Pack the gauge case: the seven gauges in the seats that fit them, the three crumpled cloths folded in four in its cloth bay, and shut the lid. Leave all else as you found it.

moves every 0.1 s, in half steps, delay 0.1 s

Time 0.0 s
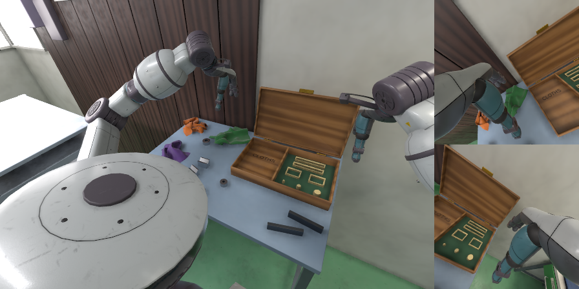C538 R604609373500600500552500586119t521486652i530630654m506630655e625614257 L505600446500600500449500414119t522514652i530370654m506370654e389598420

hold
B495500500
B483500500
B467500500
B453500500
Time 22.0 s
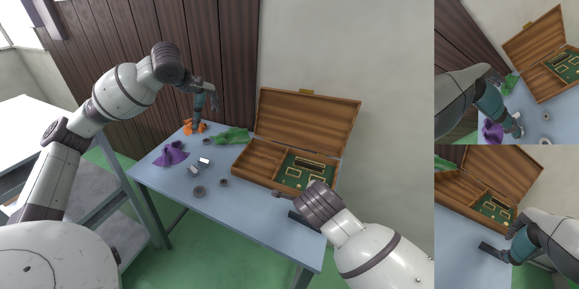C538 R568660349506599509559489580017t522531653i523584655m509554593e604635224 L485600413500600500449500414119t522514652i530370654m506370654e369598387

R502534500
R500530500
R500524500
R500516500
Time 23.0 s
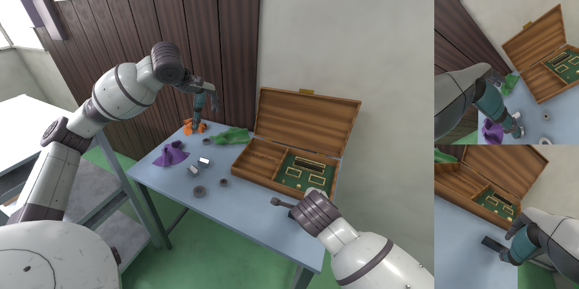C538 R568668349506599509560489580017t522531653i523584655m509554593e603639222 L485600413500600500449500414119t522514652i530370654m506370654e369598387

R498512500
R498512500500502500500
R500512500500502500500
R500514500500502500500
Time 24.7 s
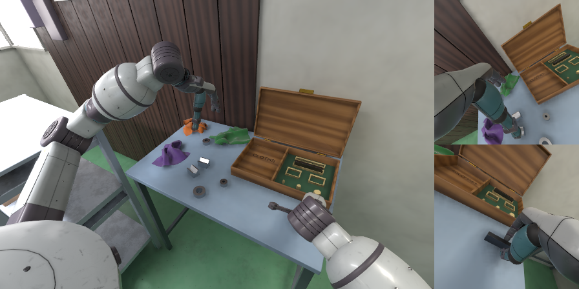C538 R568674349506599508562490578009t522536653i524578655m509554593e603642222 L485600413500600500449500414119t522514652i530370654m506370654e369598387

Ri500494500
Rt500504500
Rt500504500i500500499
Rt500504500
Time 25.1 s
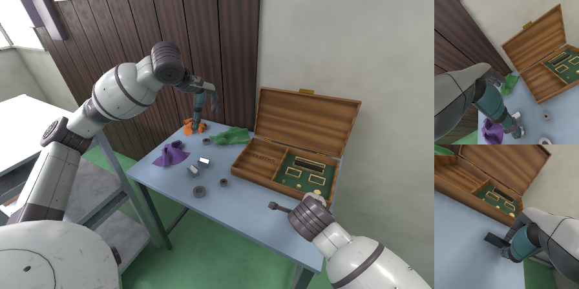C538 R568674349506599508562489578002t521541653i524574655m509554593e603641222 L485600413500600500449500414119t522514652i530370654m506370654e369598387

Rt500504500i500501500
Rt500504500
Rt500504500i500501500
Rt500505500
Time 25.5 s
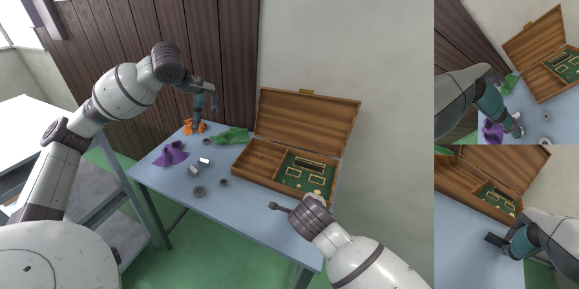C538 R568674349506599508562490578000t522545653i524576655m509554593e603642222 L485600413500600500449500414119t522514652i530370654m506370654e369598387

Rt501508497i502489497m500500499
R500500500t502520492i504476492m500500496
Rt504531485i506466485
Rt504533485i506467485m500500496
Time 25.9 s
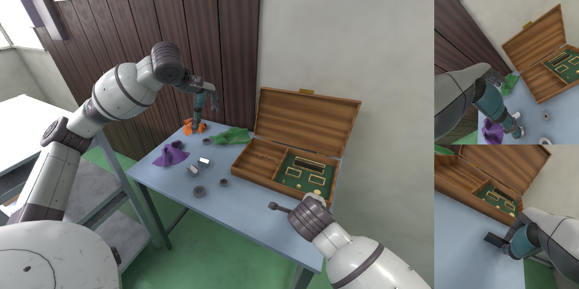C538 R568674349506599508562490578000t522547653i524573655m509554591e603642222 L485600413500600500449500414119t522514652i530370654m506370654e369598387

Rm500500496
Rm500500496
Rm500500496
Rm500500496
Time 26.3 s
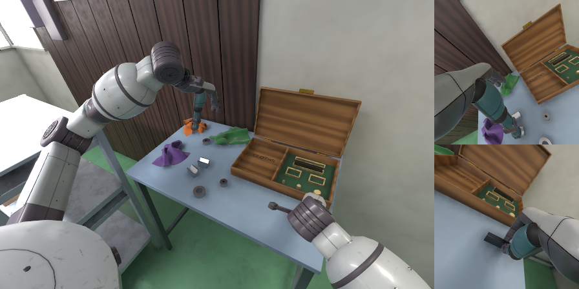C538 R568674349506599508562490578000t521547653i524573655m509554586e603642222 L485600413500600500449500414119t522514652i530370654m506370654e369598387

hold
Rm500500496
hold
hold
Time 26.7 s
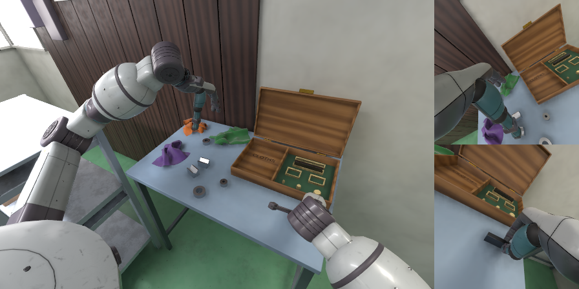C538 R568674349506599508562490578000t521547653i524573655m509554581e603642222 L485600413500600500449500414119t522514652i530370654m506370654e369598387

R500480500m500501498
R500460500
R501434504
R501422510
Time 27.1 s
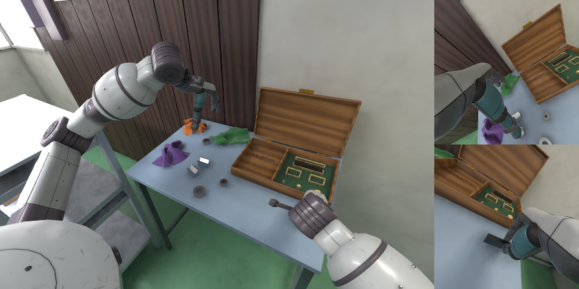C538 R568669349506599508562489577000t520547652i524573655m509555579e603640223 L485600413500600500449500414119t522514652i530370654m506370654e369598387

R510430529500498498500
R519452550
R528476569498498500500
R533490580t508531486
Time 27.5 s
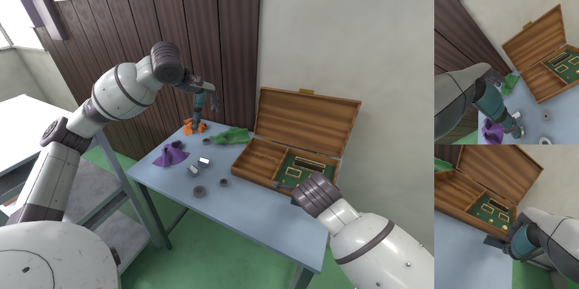C538 R571657356507599508562489578000t519548652i524572655m509555579e603636230 L485600413500600500449500414119t522514652i530370654m506370654e369598387

R536494586500498500500
R534496586
R534494586502496498500
R535494588
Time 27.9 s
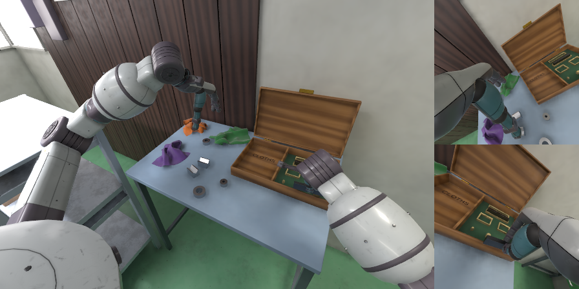C538 R579657376506600507560491579000t519548652i524572654m509555579e600636246 L485600413500600500449500414119t522514652i530370654m506370654e369598387

R536494588504498499500t509532486
R536496588504498499500
R536496586
R534494586504498497500
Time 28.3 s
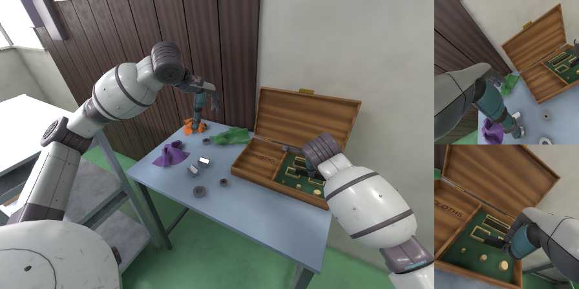C538 R585656392506600507559491580000t519548652i524572654m509555579e597636256 L485600413500600500449500414119t522514652i530370654m506370654e369598387

R534494586504496497500
R536494588
R536494588502498498500
R534500584t510532486
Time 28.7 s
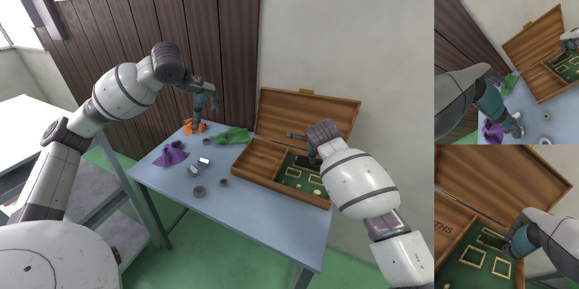C538 R594655412506600507557491582000t519548652i524572654m509555579e589632275 L485600413500600500449500414119t522514652i530370654m506370654e369598387

R528524569
R523546549504498497500
R514554526
R507546509
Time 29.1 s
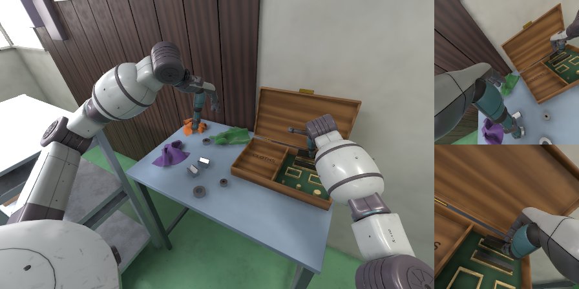C538 R598663423506600507556491582000t520547652i524572654m509555579e584634283 L485600413500600500449500414119t522514652i530370654m506370654e369598387

R500528500
R500510498
hold
hold
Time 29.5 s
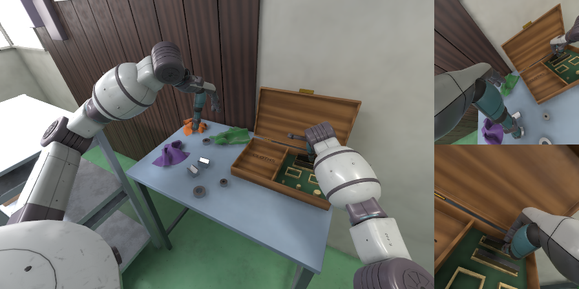C538 R599667423506599508556489582000t520547652i524572654m509555579e584636282 L485600413500600500449500414119t522514652i530370654m506370654e369598387

Rt511532485
hold
R500498500500502500500
R500498500500506500500
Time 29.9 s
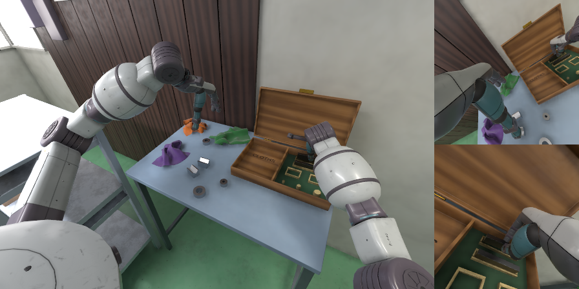C538 R599667423507599509556489582000t521547653i524572655m509555579e584636282 L485600413500600500449500414119t522514652i530370654m506370654e369598387

R498500500500510500500
R498500500500514500500
R498500500500514500500
R498500500500512500500
